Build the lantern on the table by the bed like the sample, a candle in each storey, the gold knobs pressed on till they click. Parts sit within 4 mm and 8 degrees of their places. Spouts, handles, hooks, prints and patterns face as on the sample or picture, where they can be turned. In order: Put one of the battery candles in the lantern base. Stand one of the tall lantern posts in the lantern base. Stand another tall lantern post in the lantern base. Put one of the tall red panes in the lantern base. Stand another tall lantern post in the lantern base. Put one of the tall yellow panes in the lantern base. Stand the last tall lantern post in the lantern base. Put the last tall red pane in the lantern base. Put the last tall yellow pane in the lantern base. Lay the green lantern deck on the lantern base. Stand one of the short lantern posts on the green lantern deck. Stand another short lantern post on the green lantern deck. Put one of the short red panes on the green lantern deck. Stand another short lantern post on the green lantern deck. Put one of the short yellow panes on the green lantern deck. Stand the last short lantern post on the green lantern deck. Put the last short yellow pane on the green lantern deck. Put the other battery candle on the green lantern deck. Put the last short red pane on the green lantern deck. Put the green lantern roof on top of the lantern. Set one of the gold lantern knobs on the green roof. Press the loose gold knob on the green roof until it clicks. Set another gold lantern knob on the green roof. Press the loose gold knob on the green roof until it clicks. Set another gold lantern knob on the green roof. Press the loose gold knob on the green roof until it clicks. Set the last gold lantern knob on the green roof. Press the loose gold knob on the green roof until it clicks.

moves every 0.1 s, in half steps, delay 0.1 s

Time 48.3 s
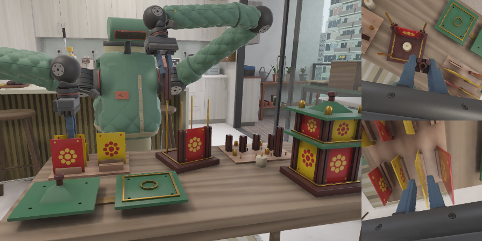C513 R413562455501600500520500402020e291493484 L491512478522589461412500452020e590454556

L501588504e503530470
L502598501e503538464
L502604501e503540462
L501602504
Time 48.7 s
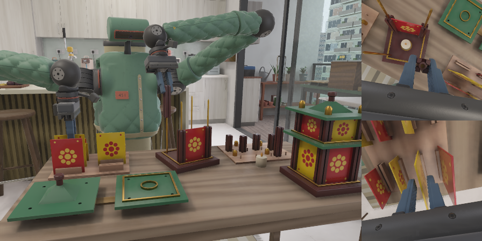C513 R413563455501600500520500402020e291494484 L491531478522589461412500452020e591460550

L501600504
L503596503
L502586501e497538466
L500568502e495526472
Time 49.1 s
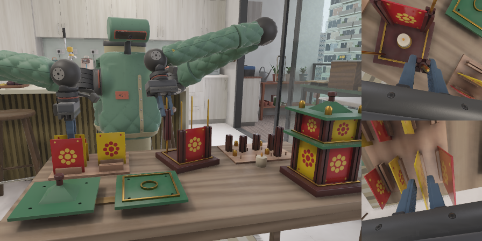C513 R413563455501600500520500402020e291494484 L491551478522589461412500452020e591469543

L501544504
L501528504
hold
hold
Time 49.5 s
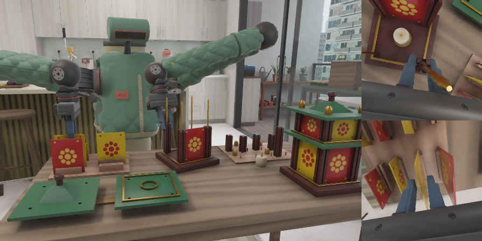C513 R413563455501600500520500402020e291493484 L491560478522589461412500452020e591472540

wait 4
L500500502
hold
hold
R501502504500500502480 L500502502500500500518
hold
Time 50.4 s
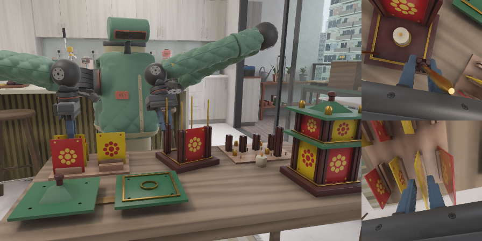C513 R413563455500600500520500402020e291493484 L490560478522589461412500452026e591472540

R502500501
hold
R500494502 L501494504
R501478504 L501478504
